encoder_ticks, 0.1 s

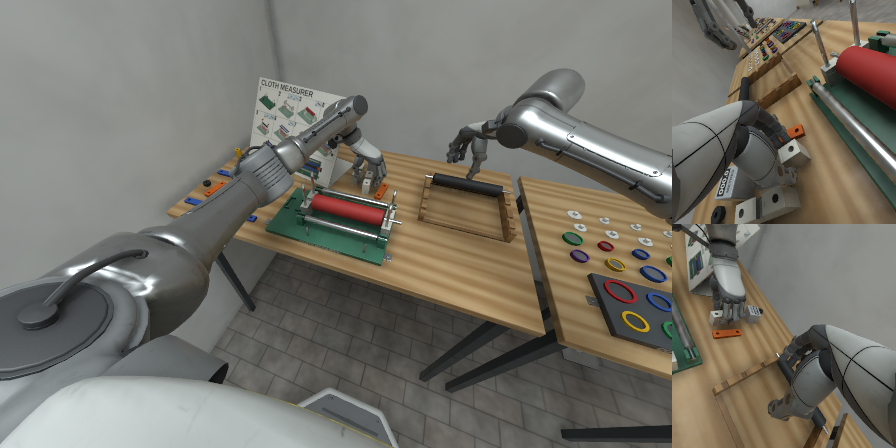R joints 76 46 -62 94 66 -65 35, 759 -98 182, 0 0 -100, 87 50 0, 64, tips 12 11 134, 25 91 136, 7 91 136, -11 92 131. L joints 68 28 -36 47 88 -83 -64, 792 161 43, 0 0 -100, -8 100 0, 40, tips 14 -23 134, 25 -79 135, 6 -79 135, -12 -79 131. Torso joints 691. Base. Camera 132 28 539, 63 24 -73, 35 -94 0
2916,2577,1345,3122,2804,1304,2451,64,12,11,134,25,91,136,7,91,136,-11,92,131,2826,2362,1643,2579,3049,1106,1325,40,14,-23,134,25,-79,135,6,-79,135,-12,-79,131,691,0,0,2048

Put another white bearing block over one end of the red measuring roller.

2916,2577,1345,3121,2804,1304,2451,64,12,11,134,25,91,136,7,91,136,-11,91,131,2826,2362,1643,2579,3049,1107,1325,32,15,-27,134,25,-75,135,6,-74,135,-12,-74,131,691,0,0,2048
